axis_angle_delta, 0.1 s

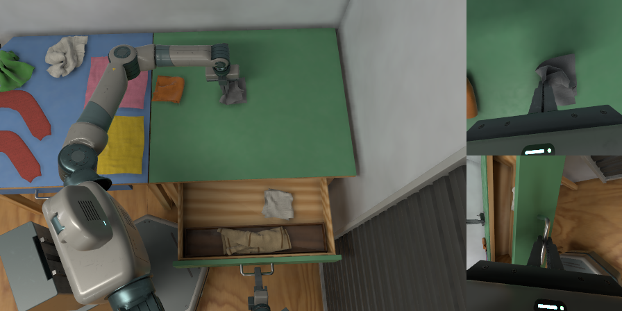R 440 -268 727, 35 71 -61, -26 -56 -79, 12. L 668 439 835, 6 -3 -100, 89 -46 7, 2. Base. Camera 298 -312 2357, 16 30 -94, 88 -47 1

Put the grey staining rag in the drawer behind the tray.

right position: 0.0 0.0 -0.1; rotation: -0.13 0.89 -0.44 0.3; gripper: 0.6
left position: -0.6 0.3 1.7; rotation: 0.60 0.80 0.01 0.7; gripper: 0.2
base: 0.0 0.0 0.0
